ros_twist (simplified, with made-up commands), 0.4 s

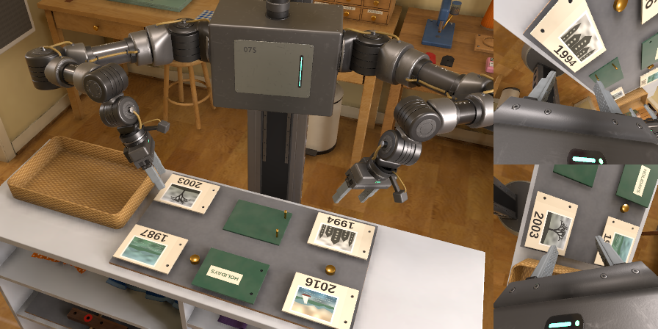R 413 -263 130, 9 41 -91, 94 27 22, 71. L 414 236 129, -9 -41 -91, 47 -82 32, 73. Base. Camera 1364 126 1053, -74 -12 -66, -15 99 -1

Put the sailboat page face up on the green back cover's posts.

right_twist: {linear: {x: 0.133, y: 0.209, z: -0.014}, angular: {x: -0.06, y: -0.26, z: 0.57}}
right_gripper: {position: 0.019}
left_twist: {linear: {x: 0.155, y: 0.016, z: -0.017}, angular: {x: -0.06, y: -0.17, z: -0.36}}
left_gripper: {position: 0.019}
cmd_vel: {linear: {x: 0.000, y: 0.000}, angular: {z: 0.000}}
